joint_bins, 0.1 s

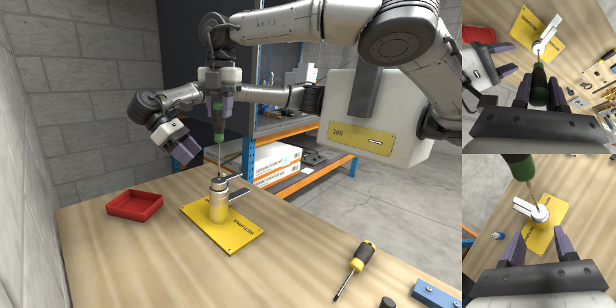R joints 97 31 -103 61 -37 98 75, 588 -184 209, -50 50 -71, 70 71 0, 52. L joints 121 -8 -108 62 126 -87 100, 526 -130 329, 2 2 -100, -59 81 0, 28. Torso joints 323. Base. Camera 804 343 426, -52 -78 -36, -84 55 2

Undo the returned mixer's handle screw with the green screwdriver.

128 128 128 128 128 128 128 140 127 130 131 131 124 129 89 0 127 128 128 128
